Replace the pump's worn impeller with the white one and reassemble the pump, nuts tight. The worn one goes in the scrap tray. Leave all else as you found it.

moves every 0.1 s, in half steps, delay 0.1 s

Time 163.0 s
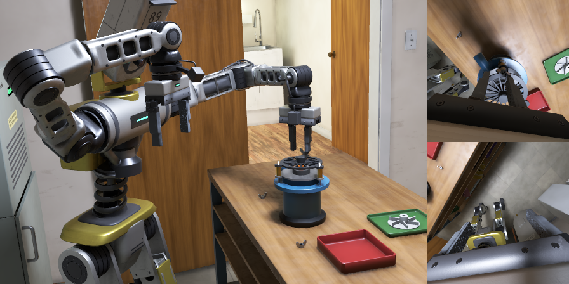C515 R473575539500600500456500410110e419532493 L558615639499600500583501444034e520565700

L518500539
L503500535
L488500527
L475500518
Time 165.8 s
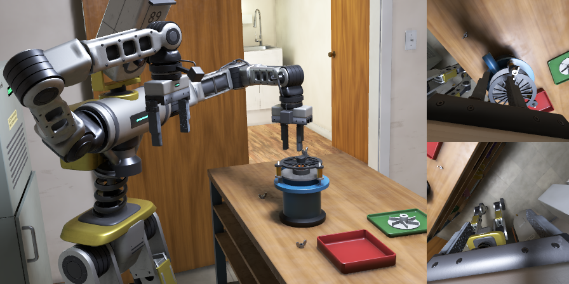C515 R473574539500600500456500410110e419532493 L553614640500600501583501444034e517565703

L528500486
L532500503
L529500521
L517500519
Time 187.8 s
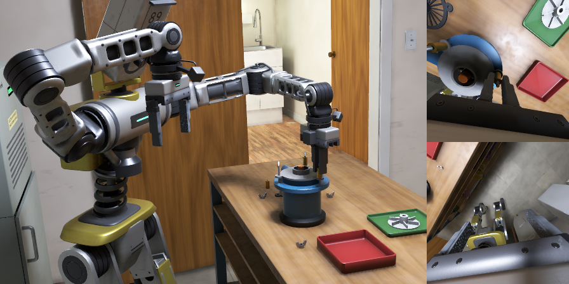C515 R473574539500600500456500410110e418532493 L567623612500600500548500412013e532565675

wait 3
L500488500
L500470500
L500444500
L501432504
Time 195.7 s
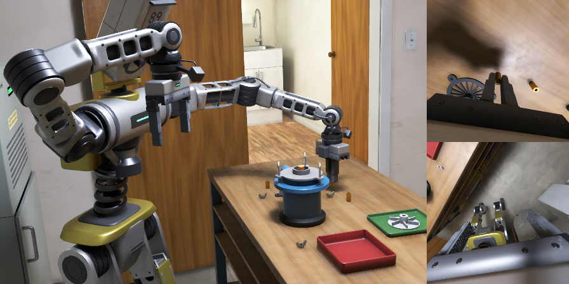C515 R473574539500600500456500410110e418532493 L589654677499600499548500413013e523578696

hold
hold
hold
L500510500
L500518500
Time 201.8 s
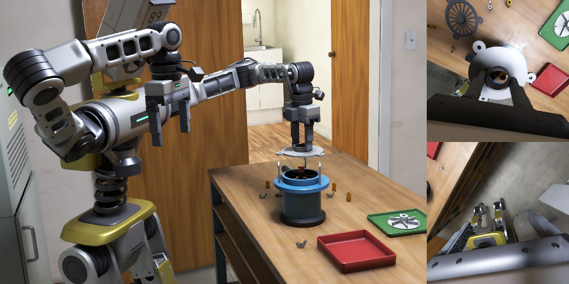C515 R473575539500600500456500410110e418532493 L558611634500600500548500412049e522564696

L535514618
L535524616
L533534614
L534542612
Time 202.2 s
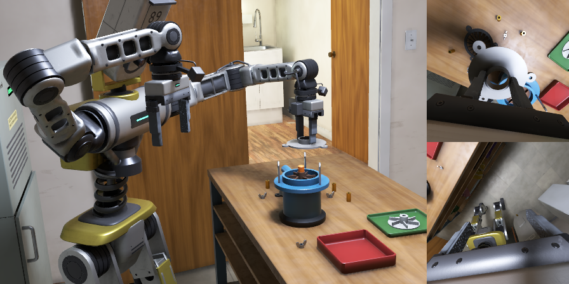C515 R473575539500600500456500410110e418532493 L566613659499600500548500412049e513567708

L532550610
L531556606
L529564601
L530570598
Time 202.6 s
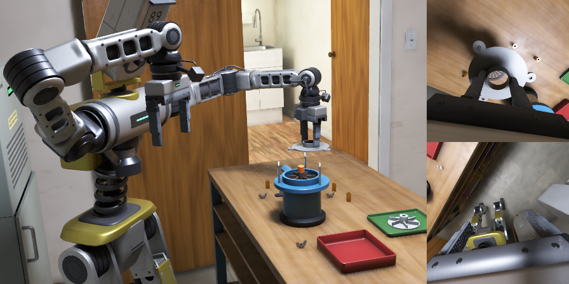C515 R473574539500600500456500410110e418532493 L573624683499600500548500412049e508571713

L529578591
L526584585
L523588574
L521588564e528516474
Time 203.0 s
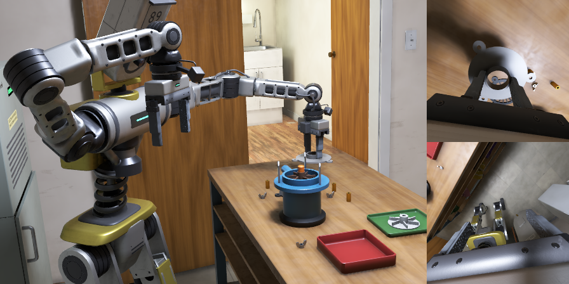C515 R473574539500600500456500410110e418532493 L579641704499600500548500413049e509574712

L516572545e528514472
L511546524
L505522509
hold
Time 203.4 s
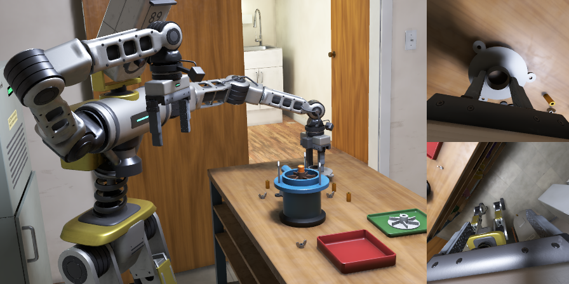C515 R473574539500600500456500410110e418532493 L582656714500600500548500412049e514578707

L500500498
hold
L500502500
L500510500
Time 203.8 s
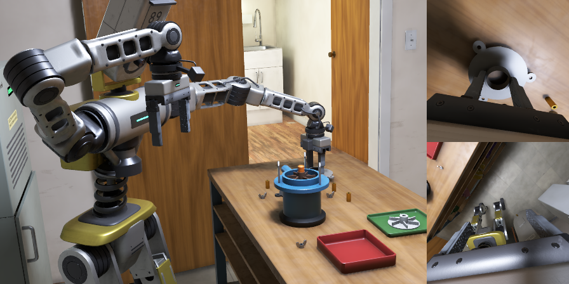C515 R473574539500600500456500410110e418532493 L582657715500600500548500412049e515578706

L500518498
L500516498
L500512500500498500517
hold
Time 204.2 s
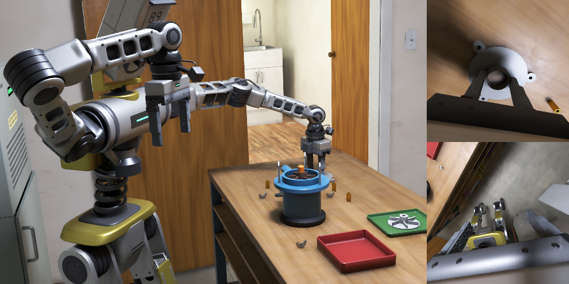C515 R473575539500600500456500410110e418532493 L582660715500600500548500412049e516579705

hold
hold
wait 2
L500486500
L497470493500502500468
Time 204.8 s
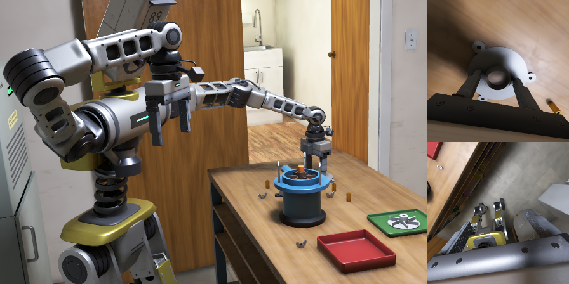C515 R473575539500600500456500410110e418532493 L582661715500600500549500413066e516580705

L489456466
L480448434
L475438413
L473432407
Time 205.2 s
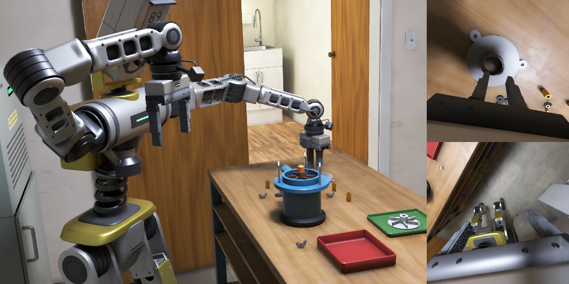C515 R473574539500600500456500410110e419532493 L580652707500600500548500412034e511576710

L473428407
L472428407
L472430405
L472432403
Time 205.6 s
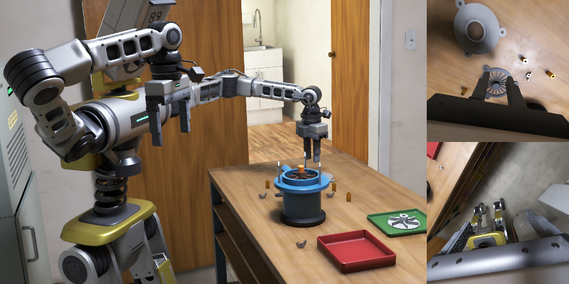C515 R473575539500600500456500410110e419532493 L574636687500600500548500412034e507573713

L472434401
L470436401
L469442398e526474474
L469448394
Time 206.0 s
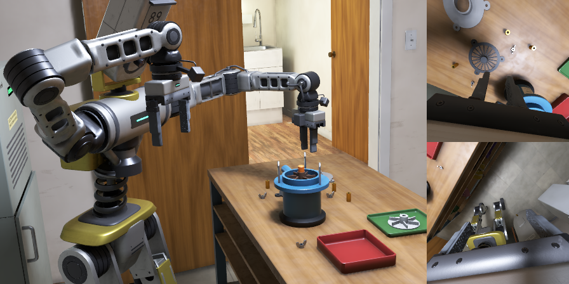C515 R473575539500600500456500410110e419532493 L568622666500600500548500412034e511570710

L470460392
L468472388
L468488390
L469500396
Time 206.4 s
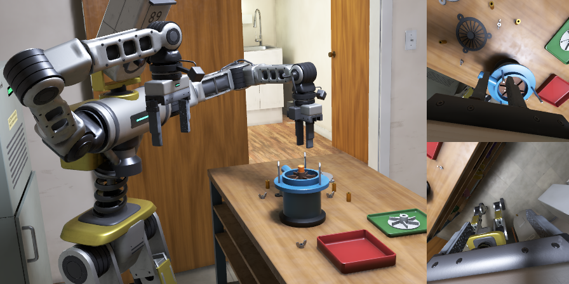C515 R473575539500600500456500410110e419532493 L561613642500600500548500412034e519565700

L477508422e527486454
L485510451
L493506479
L499502494
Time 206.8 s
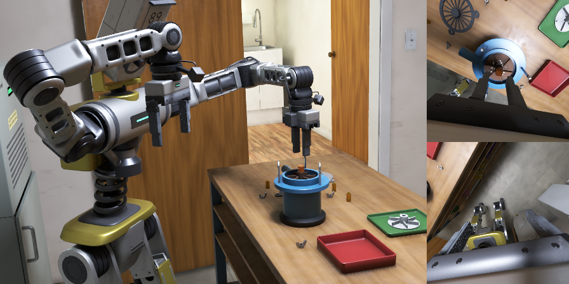C515 R473575539500600500456500410110e418532493 L556614625500600500548500412034e525562690

hold
hold
L500516500
L500534502
